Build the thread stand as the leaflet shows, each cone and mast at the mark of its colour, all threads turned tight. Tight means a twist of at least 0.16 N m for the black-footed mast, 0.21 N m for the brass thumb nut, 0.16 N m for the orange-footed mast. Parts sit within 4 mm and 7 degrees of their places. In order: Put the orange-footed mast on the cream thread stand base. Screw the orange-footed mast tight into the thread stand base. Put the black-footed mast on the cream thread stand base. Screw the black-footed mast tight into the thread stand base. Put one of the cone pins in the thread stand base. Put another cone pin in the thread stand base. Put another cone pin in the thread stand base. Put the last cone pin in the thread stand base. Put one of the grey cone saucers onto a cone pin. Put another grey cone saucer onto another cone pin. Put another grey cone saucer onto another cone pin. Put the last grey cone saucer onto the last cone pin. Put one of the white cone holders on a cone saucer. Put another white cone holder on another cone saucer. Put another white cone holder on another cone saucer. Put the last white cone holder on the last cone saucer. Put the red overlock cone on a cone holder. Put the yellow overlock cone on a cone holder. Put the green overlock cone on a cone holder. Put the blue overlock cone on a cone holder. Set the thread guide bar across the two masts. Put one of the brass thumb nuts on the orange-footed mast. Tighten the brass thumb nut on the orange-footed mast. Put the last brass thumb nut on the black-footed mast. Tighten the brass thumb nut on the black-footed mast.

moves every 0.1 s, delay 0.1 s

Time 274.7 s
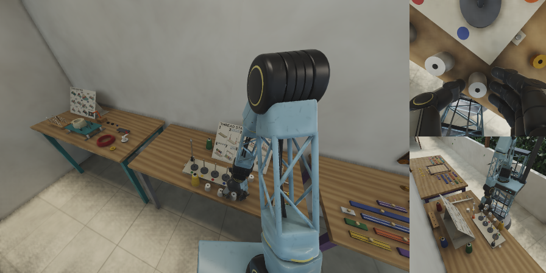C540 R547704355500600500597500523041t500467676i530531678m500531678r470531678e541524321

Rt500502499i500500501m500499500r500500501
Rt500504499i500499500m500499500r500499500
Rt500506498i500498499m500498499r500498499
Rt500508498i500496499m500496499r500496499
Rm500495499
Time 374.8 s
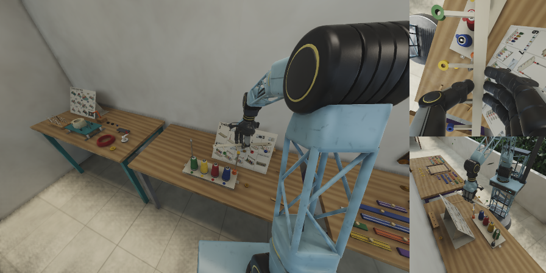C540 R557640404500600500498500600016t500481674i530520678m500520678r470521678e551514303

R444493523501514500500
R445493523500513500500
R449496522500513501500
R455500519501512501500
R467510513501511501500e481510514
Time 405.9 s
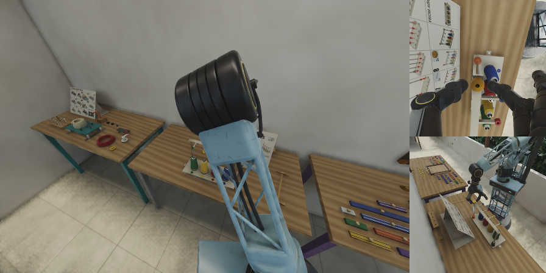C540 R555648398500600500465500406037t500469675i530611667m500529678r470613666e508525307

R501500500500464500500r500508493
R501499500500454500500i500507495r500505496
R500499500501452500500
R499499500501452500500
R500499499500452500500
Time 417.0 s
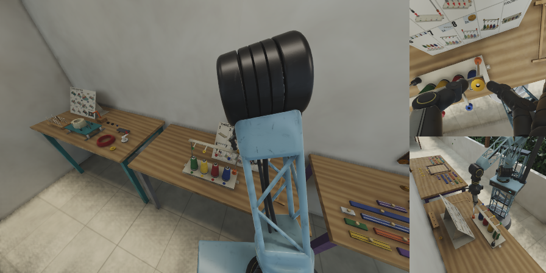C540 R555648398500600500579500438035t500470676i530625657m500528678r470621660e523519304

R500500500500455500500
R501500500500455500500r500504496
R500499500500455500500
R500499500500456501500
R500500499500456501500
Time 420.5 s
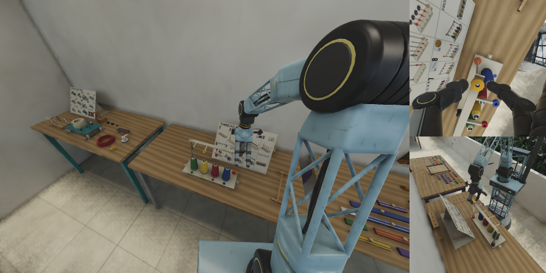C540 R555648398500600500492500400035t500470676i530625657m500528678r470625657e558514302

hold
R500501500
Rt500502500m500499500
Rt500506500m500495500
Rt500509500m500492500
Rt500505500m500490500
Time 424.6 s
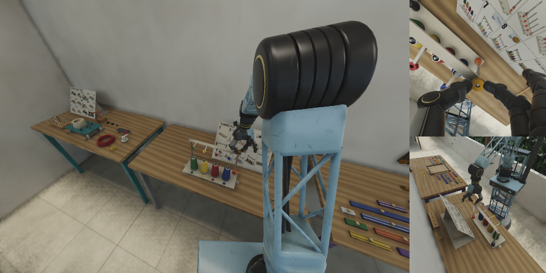C540 R555649398500600500598500521019t500478675i530594676m500521677r470595676e536515303

R500499499500545500500
R499500500499545500500
R500500500499545500500
R500500500499545500500
R500499499500545500500
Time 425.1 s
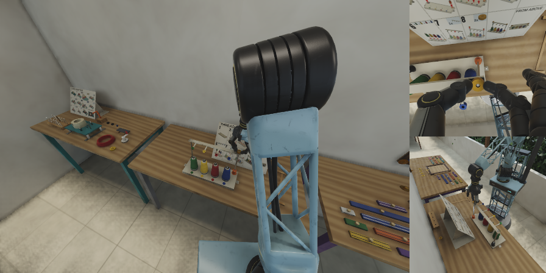C540 R555649398499600500580500440019t500478675i530594676m500521677r470595676e527517304

R500500500500546499500
R500500500499547499500
R500500500499547500500
R500500499500545500500e473512504
R500500499500537500500e464517506
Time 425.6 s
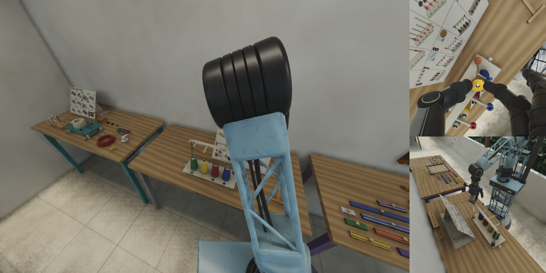C540 R555649398500600500506500400019t500478675i530594676m500521677r470595676e517521305

R499500500500527500500t500517493m500474488e464519507
R500500500500514500500t500504499m500494498
Rt500499500m500501500
hold
Rt500499500
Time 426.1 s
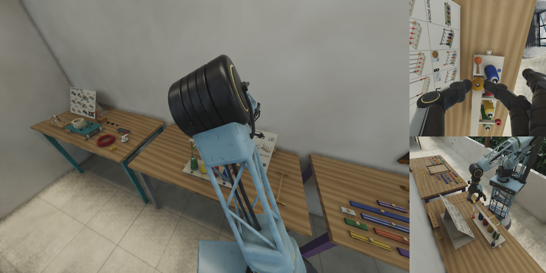C540 R555648398500600501464501407022t500477676i530594676m500522678r470595676e505527307

Rm500501500
Rt500496500i500504498m500503500r500504498
Rt500494500i500513493m500506500r500515492
Rt500493500i500517491r500520489
Rt500496500i500521488r500519488
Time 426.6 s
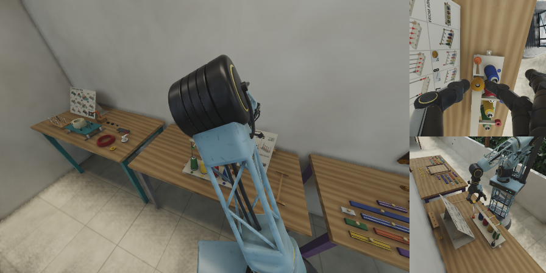C540 R555649398500600500465500406031t500472676i530602672m500526678r470604672e505527307

Ri500514491r500514489
R500499500i500511491r500510492e493504502
R500498500500496500500i500507494r500507494e488507502
R500498500500485500500i500506495e496503501
R500500500500473500500
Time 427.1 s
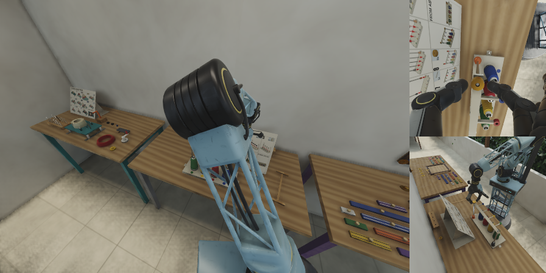C540 R555648398500600500470500405036t500469676i530622659m500529678r470624658e503528307

R501500500500461500500r500504497
R500500499500453500500r500503497
R500499500500452500500r500503497
R500499500501452500500
R500499500501452500500
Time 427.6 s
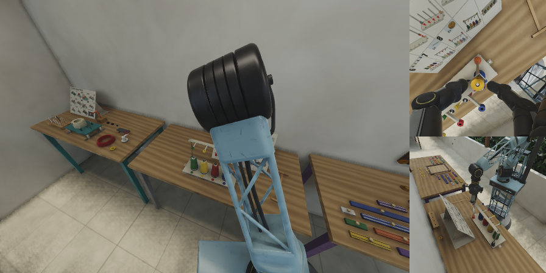C540 R555648398500600500546500411036t500469676i530624657m500529678r470624657e513523306

R500499499501453500500
R500499500500454500500
R500500500500454500500
R500500500500454500500
R501499500501455500500
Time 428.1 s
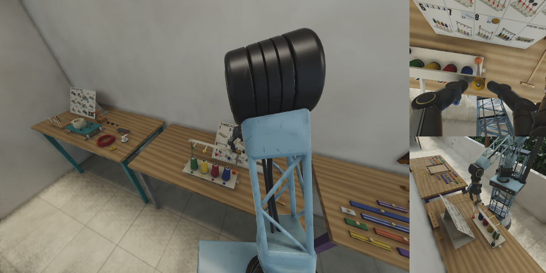C540 R555648398500600500598500481036t500469676i530624657m500529678r470624657e526518303

R501499500501455500500
R500500499500455500500
R500500499500456500500e510498500
R500500500500457500500
R500499500500457500500
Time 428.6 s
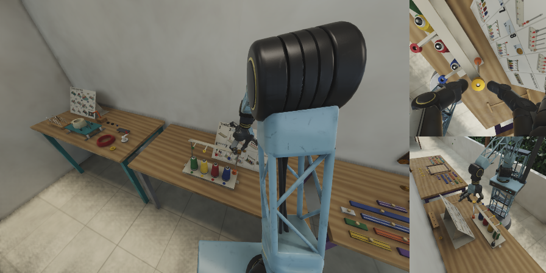C540 R555648398500600500579500561036t500469676i530624657m500529678r470624657e534516302

R501500500500456500500
R501500500500456500500
R500500500500457500500
R500499500500458500500
R500499500500463500500
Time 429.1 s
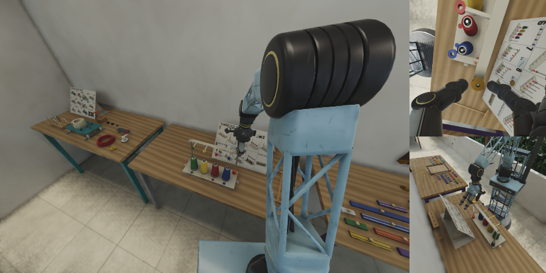C540 R555648398500600500501500600036t500469676i530624657m500529678r470624657e541514302

R500500500500472500500
R500500500500485501500
hold
R500500500500500500500
hold
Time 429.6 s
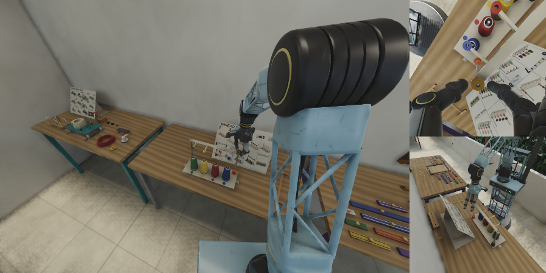C540 R555648398500600500474500597036t500469676i530624657m500529678r470624657e543514302

R500501500
R501502500
R500504500
R500504500
R500502500
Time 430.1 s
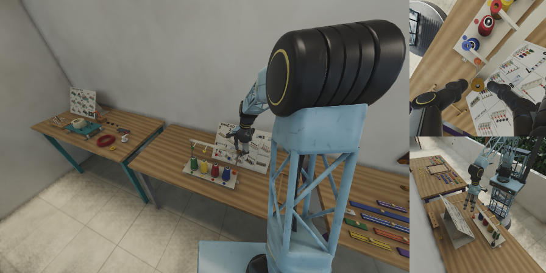C540 R555649398500600500474500597036t500469676i530624657m500529678r470624657e543514302

hold
Rt500502500m500499500
Rt500505500m500495500
Rt500509500m500492500
Rt500511500m500490500
Rt500504499i500499501m500495499r500499501
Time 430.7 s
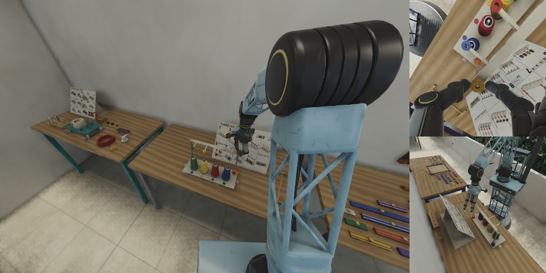C540 R555650398500600500474500597026t500474676i530624657m500523678r470624657e543514303

Rt500511495i500495504m500482493r500495504
Rt500521490i500493506m500468484r500493506
Rt500526488i500492506m500462480r500492506
R500499500500502500500t500525489i500492506r500492506
R500499500500513500500t500526489i500492506m500462481r500492506
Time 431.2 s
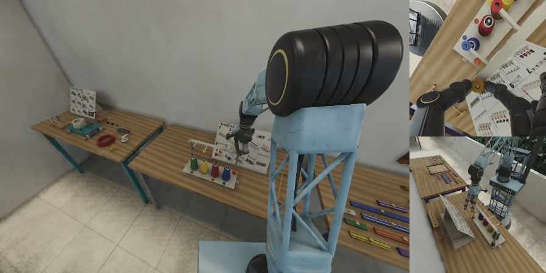C540 R555650398500600500474500597020t500477675i530617663m500520677r470617663e543514303

R500499500500524500500i500492505r500492505
R500499500500529500500i500492505r500492505
R500499500500527500500i500492505r500492505e491501501
R500499500500516500500i500492505r500492505
Ri500492504r500492505
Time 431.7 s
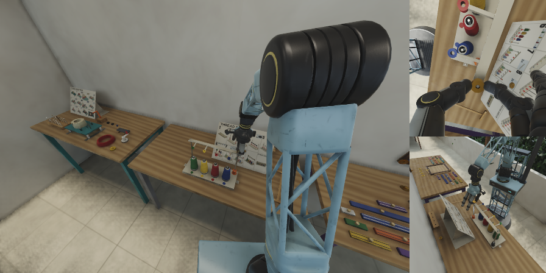C540 R555650398500600500515500599020t500477675i530605671m500521677r470605671e540515303

Ri500492504r500493504
hold
R500499500500504500500
R500500500500515500500
R500500500499525500500
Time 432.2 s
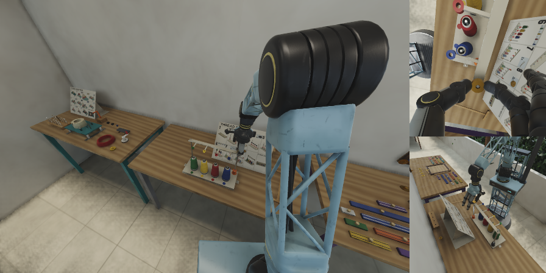C540 R555650398500600501520500598020t500477675i530596676m500521677r470597676e539515303

R501499500499529500500
R500500500500528500500
R503500499500517500500
R504500498500506500500
hold
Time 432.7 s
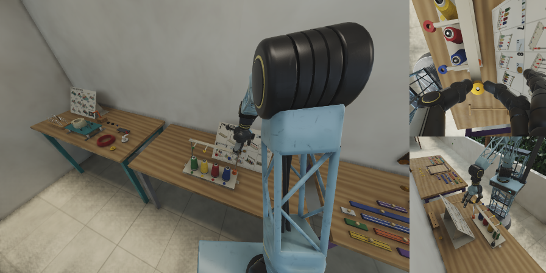C540 R554650398500600500556500583019t500479675i530596676m500520677r470597676e537515303

hold
R504500498499513500500
R504500497499525500500
R504500497499529500500
R502500498500527500500
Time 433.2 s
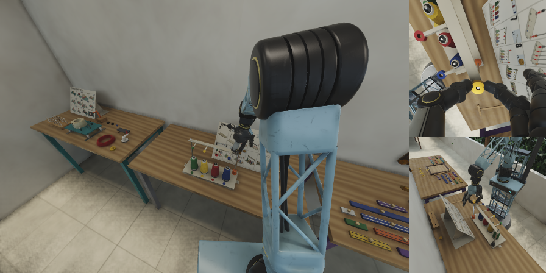C540 R555650398500600500574500567019t500479675i530596676m500521677r470597676e535516303

R501500499500518500500
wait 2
Rt500519492i500499500m500470486
R501500500t500506498m500489497
Rt500499500i500501500m500500501
Ri500501500m500501500
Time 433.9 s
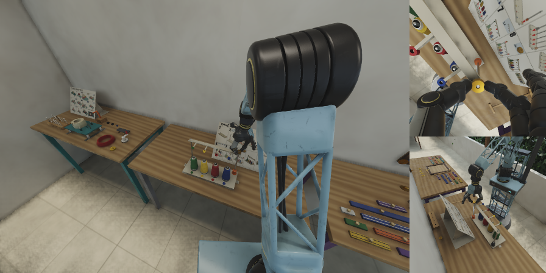C540 R555650398500600500586500551022t500476676i530595676m500522678r470597676e534516303

hold
Rt500500499m500500499
Rt500498499m500502499
Rt500494500i500509495m500505500r500509495
Rt500493500i500517490m500506500r500516491
Rt500495501i500517490m500504501r500516490
R500499500i500516489m500501500r500514490
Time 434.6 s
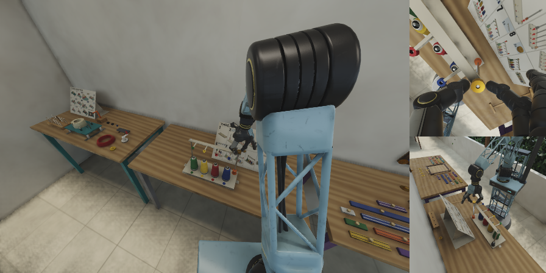C540 R555650398500600500587500550035t500470675i530607670m500528678r470608670e533516304

R500493500500498500500i500512491r500510492
R501486501499493500500t500498500i500510492m500501500r500510492
R503482506499482499500r500507494e502499498
R506482513498471499500
R509487521498465499500i500502499m500501500r500502498
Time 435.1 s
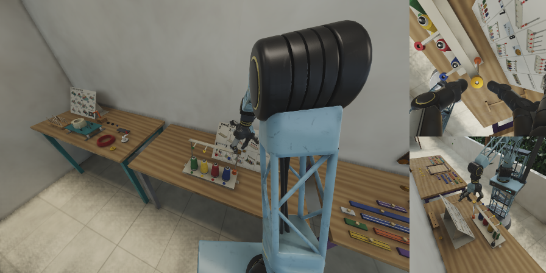C540 R556645399500600500579500561038t500468676i530623658m500529678r470622659e534515302

R513492529498463499500
R515494532498463499500
R514495532498464499500
R515495531499464498500
R515495532500463498500
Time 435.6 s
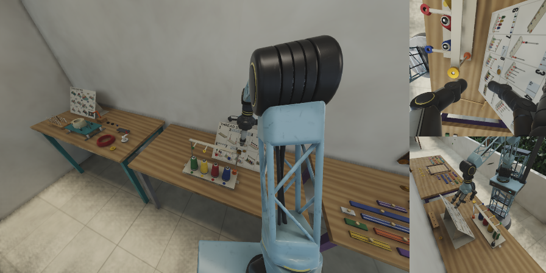C540 R563639415504600496516503599040t500467676i530625657m500530678r470624657e539521316

R514495532500463498500
R514495532500464498500
R514495531500464498500
R514495531501463498500e509510516
R515495531502463498500
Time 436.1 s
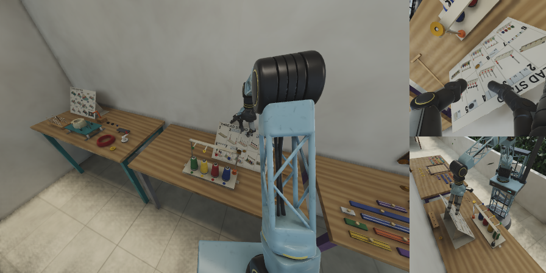C540 R570637431509600499455505589040t500467676i530625657m500530678r470624657e544526325

R514495531502463497500
R515494531502464497500
R515495531502464498500
R515495530502464499500
R515495529502466499500
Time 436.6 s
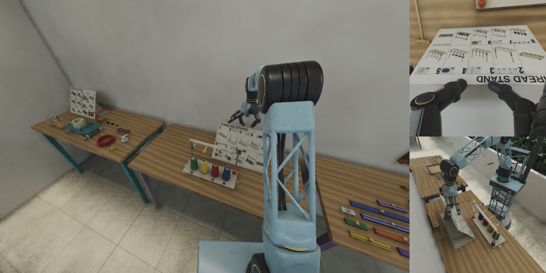C540 R578634448510599508408506540040t500467676i530625657m500530678r470624657e552531333

R513495527502475499500
R513495528502484499500
R516495534501492500500
R519495540
R517500537501500500500
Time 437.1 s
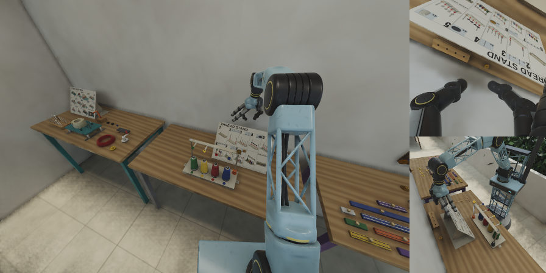C540 R585631465507599513400507500040t500467676i530625657m500530678r470624657e562540344

R512506527
R506518515
R503531507
R502538502
R502537500500499501500
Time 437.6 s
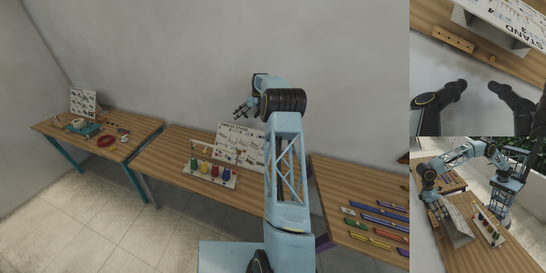C540 R591638477507599513400507499040t500467676i530625657m500530678r470624657e566554355

R502537498499496501500
R503537497498494502500e504511507
R502535496497491502500
R501533495496489502500
R501525495496490502500
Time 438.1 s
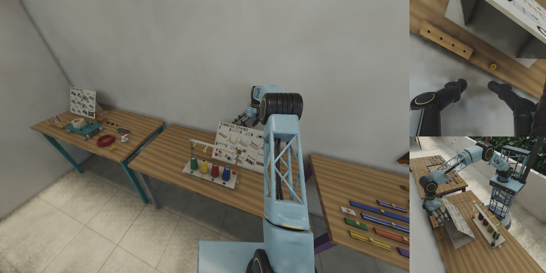C540 R592658476503599510401504490040t500467676i530625657m500530678r470624657e568559359

R501515496497493502500
R500506498
R500502499
hold
hold
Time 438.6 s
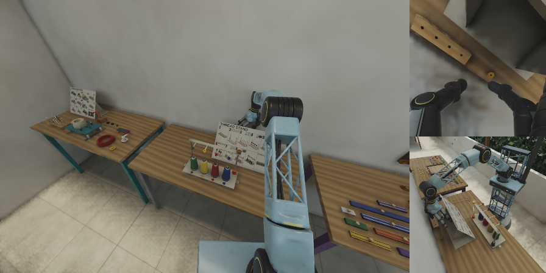C540 R592666474500600506402501480040t500467676i530625657m500530678r470624657e571563361

R500508497498494501500
R499517495497487502500
R499525495496483503500
R498527495497483505500
R498524497499488505500
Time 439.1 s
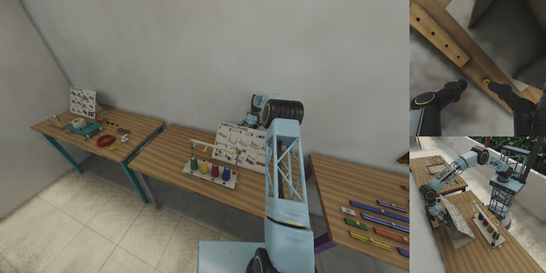C540 R592674472496600501408497461040t500467676i530625657m500530678r470624657e574567363

R498520499501496505500
R497516502503504504500
R498516504504509503500
R497515505504513502500
R497514506504515501500
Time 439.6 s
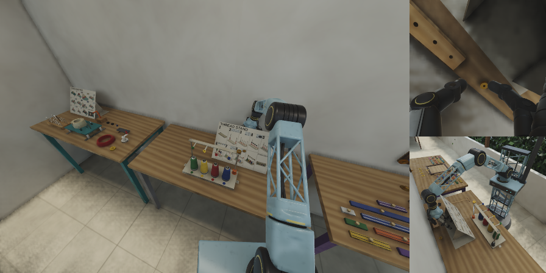C540 R590685473489599506407491465040t500467676i530625657m500530678r470624657e579571364

R496513508504515500500
R495513509504515499500
R494512509503515499500
R493512508503514499500
R492511507503513498500
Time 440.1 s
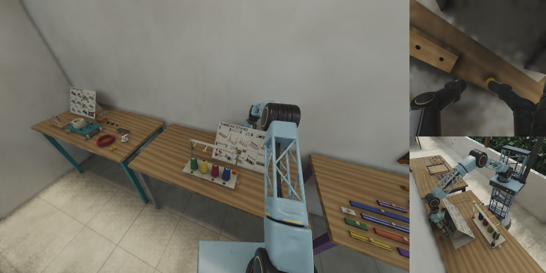C540 R588691478492599513401493490040t500467676i530625657m500530678r470624657e575572365

R490511507502512498500
R488510507502510498500
R488511506501509498500
R487510505500509498500
R488510505500508498500
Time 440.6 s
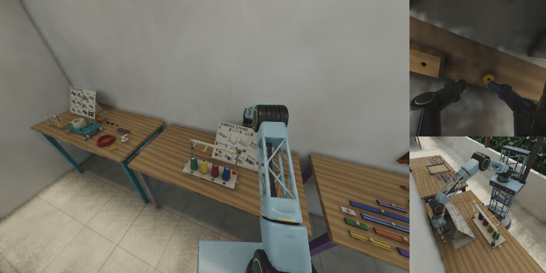C540 R582697481498599517401497510040t500467676i530625657m500530678r470624657e567574368

R489509505500506498500
R491506504500505499500
R495504502
R499502500
hold
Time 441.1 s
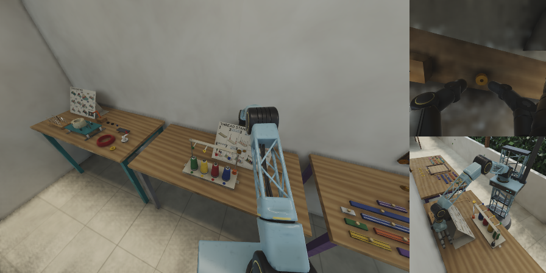C540 R578701483502599517402498519040t500467676i530625657m500530678r470624657e560578370

hold
R497503501500501499500
R495506502500503499500e489506504
R493509503500504499500
R494509504499503499500
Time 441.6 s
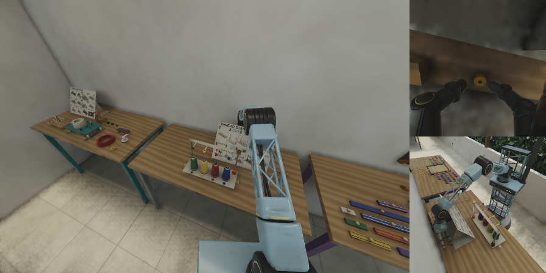C540 R576703484503599517402499522040t500467676i530625657m500530678r470624657e558579371

R497509502
R499508501
R500504500
hold
Rt500501500m500498500
Rt500505500m500495500
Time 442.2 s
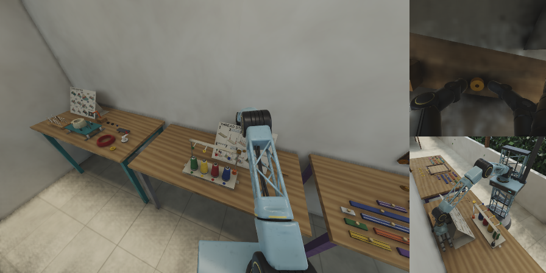C540 R575707485504599516403500524040t500467676i530625657m500530678r470624657e556583373

Rt500508500m500491500
Rt500511500m500489500
Rt500505500m500497500
Rt500504499i500498501m500494498r500498502
Rt500506498i500494505m500489496r500493505
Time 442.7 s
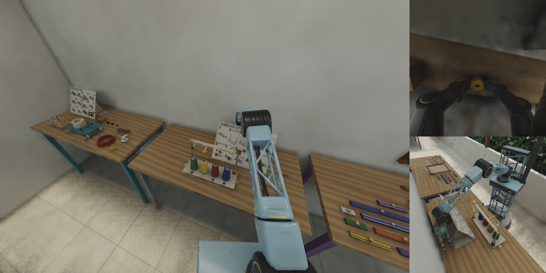C540 R575707485504599516403501524025t500475676i530625657m500522678r470624657e556583373

Rt500509497i500493506m500485495r500493506
Ri500492506m500487495r500492506
Rt500510497i500492506m500487496r500492506
Ri500492506r500492506
Ri500492505r500492505
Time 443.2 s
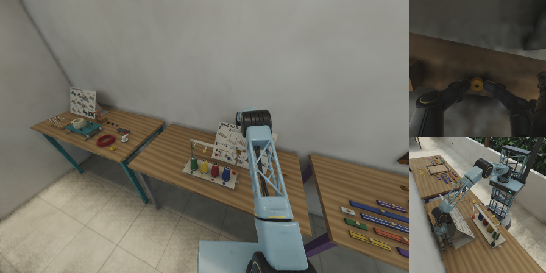C540 R575707485504599516403501524021t500475676i530613666m500520678r470612667e556583373

Ri500492505m500487495r500492505
R500500500t500513496i500492505m500483493r500492505
R500495498t500521492i500492504m500471486r500492504
R501489496500499501500t500524490i500493503m500466483r500493504
R505485493500497502500t500518493i500494503m500474488r500493504
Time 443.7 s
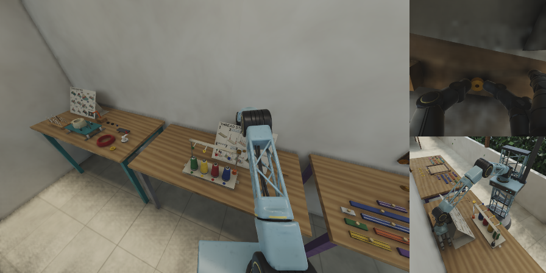C540 R575705484504599516403500524020t500476676i530601673m500520677r470601673e556583372

R509485490500495503500t500511496i500493503m500482493r500492504
R512486492500494503500t500513495m500480492r500495502
R514486494500493502500t500515494i500497501m500476490
R515487496500491502500t500518493m500472488
R516487496500490502500t500521491i500501500m500468485r500501499
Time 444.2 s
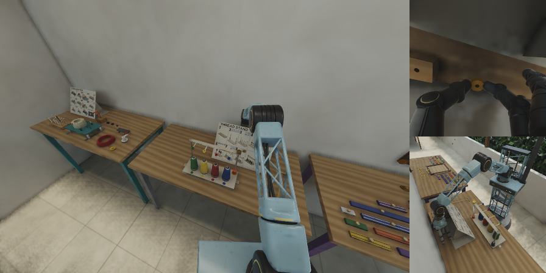C540 R580698480499599516401496513020t500476675i530594676m500520678r470593677e563575368

R516486495500489503500t500523490m500465482
R513485494500487502500t500526488m500462479
R510484493499484502500
R508484492498482502500t500525489
R507484492497481501500
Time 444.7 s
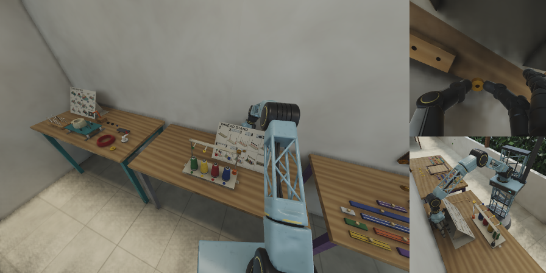C540 R587690477491599514401493487019t500477675i530595676m500520677r470594676e574571365

R504482493497481501500
R501481494496482500500
R501481495496485499500
R501481497496491498500
R500480498497497497500
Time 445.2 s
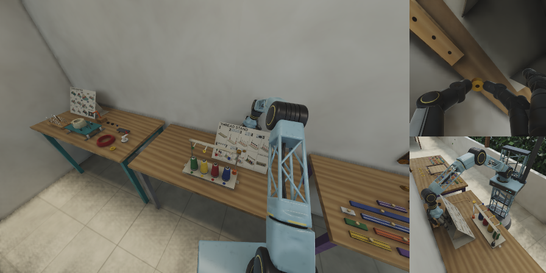C540 R589680473488599505410491457019t500477675i530595676m500520677r470594676e580570363

R500480501499503497500t500523490i500499500m500464482r500500501
R500479503501509498500t500520492m500468485r500499501e488489496
R501477505503515498500t500515495i500496501m500476490r500496502
R500474506504518498500t500513495i500498501m500478491r500497501
R500469507506518498500t500516494i500500501m500474489r500499500
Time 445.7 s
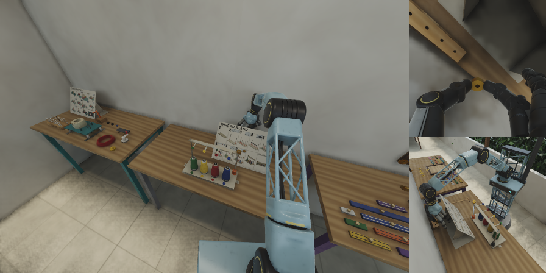C540 R589667475494599508403496475020t500477675i530592677m500520678r470592677e574563360

R500465507506517498500t500519492i500502500m500470486r500502499
R499462506505514499500t500522491i500502499m500466484
R498462505504510499500t500524490m500463481
R498463502503506499500t500525488m500461479
R497463500
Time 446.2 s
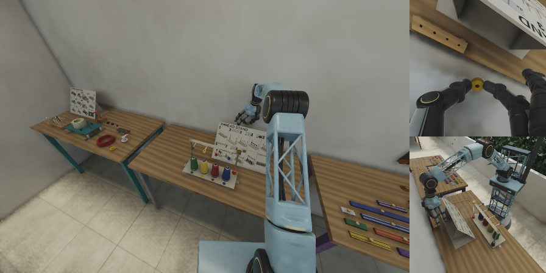C540 R589650478499598518400500496019t500477675i530594677m500519677r470593677e569555356

R497465499500498500500t500523490m500465482
R496470498500495500500t500517493i500497501m500472487r500498501
R488480494500492500500t500512496i500496502m500480492r500497501
R478490489500489500500t500510497i500498501m500482493r500499501
R463497484500485500500t500512496i500501500m500480492r500501500
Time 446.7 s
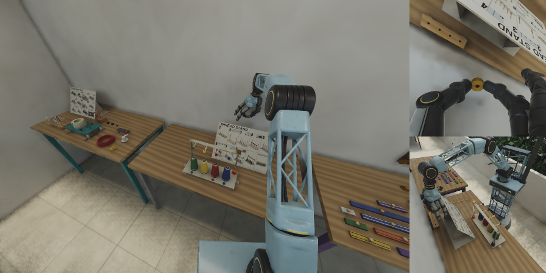C540 R584635477498598518401500488020t500477675i530591677m500520678r470592677e568550351

R451499479499481500500t500516495m500476490r500502499
R445499475499479500500t500519493i500502499m500472487e484480482
R445500475499479500500t500521492i500502499m500468485r500501499e484481482
R446500475499480500500t500523490m500465482e487483483
R446499476499480500500t500526488m500461479r500501500e488486485
